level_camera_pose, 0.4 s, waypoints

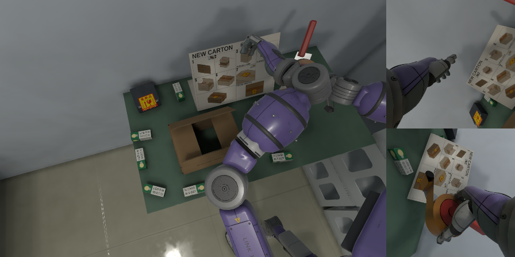R 450 720 514, 36 60 71, -92 10 38, 96, tips 17 -10 123, 21 108 121, 4 106 126, -12 106 122. L 160 525 400, -56 79 24, 1 30 -95, 0, tips 65 -96 79, 23 -81 105, 5 -84 111, -13 -79 106. Base. Camera 987, 0 94 35, 100 0 0
R613680379536560571408510538096t500500500i500500500m500500500r500500500 L540631350444579524501530405000t500500500i500500500m500500500r500500500 B500500500

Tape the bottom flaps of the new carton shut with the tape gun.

R597678375514540590403526504087t498539502i499475505m500481501 L543635354444579525500530405000t499500500m500500501
